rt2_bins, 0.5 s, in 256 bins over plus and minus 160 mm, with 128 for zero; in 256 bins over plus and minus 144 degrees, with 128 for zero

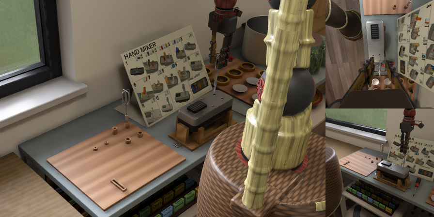R 479 -395 277, 0 0 -100, 100 -6 0, 35. Base. Camera -334 888 1038, 53 -64 -55, -75 -66 5

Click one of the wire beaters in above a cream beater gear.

0 128 130 123 129 128 127 205 128 128 128
